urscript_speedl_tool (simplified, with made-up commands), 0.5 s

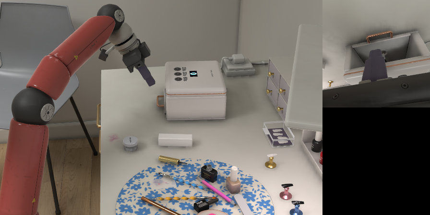R -44 665 1327, 47 88 1, -2 0 100, 0. Camera 752, -1 50 87, 100 2 0

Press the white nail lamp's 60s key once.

speedl(in_tool([-0.166, -0.041, -0.010, 0.00, -0.35, -0.01]), a=5)
rq_move(254)
